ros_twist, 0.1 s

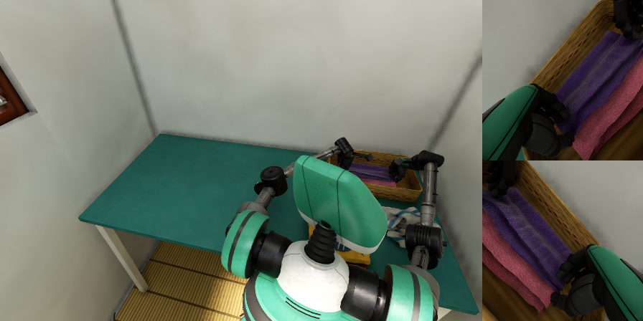R 788 -215 862, 2 0 -100, 88 47 1, 22, tips 15 28 125, 21 65 125, 4 65 125, -12 65 122, -28 67 109. L 754 -4 862, 3 -1 -100, -99 13 -3, 21, tips 15 -28 124, 21 -65 125, 4 -65 125, -12 -65 121, -28 -66 109. Base. Camera -263 0 1651, 68 39 -62, 47 -88 -4

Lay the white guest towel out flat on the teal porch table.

right_twist: {linear: {x: -0.020, y: -0.006, z: 0.023}, angular: {x: -0.03, y: 0.03, z: 0.00}}
right_gripper: {position: 0.028}
right_thumb: {thumb_x: 0.001, thumb_y: -0.016, thumb_z: 0.000}
right_index: {index_x: 0.000, index_y: 0.015, index_z: 0.000}
right_middle: {middle_x: 0.003, middle_y: 0.021, middle_z: 0.000}
right_ring: {ring_x: 0.000, ring_y: 0.019, ring_z: 0.000}
right_little: {little_x: -0.001, little_y: 0.020, little_z: 0.000}
left_twist: {linear: {x: -0.020, y: -0.004, z: 0.020}, angular: {x: -0.02, y: 0.03, z: 0.00}}
left_gripper: {position: 0.028}
left_thumb: {thumb_x: 0.001, thumb_y: 0.019, thumb_z: 0.000}
left_index: {index_x: 0.000, index_y: -0.021, index_z: 0.001}
left_middle: {middle_x: 0.000, middle_y: -0.020, middle_z: 0.000}
left_ring: {ring_x: 0.000, ring_y: -0.019, ring_z: -0.001}
left_little: {little_x: -0.001, little_y: -0.020, little_z: 0.000}
cmd_vel: {linear: {x: 0.000, y: 0.000}, angular: {z: 0.00}}
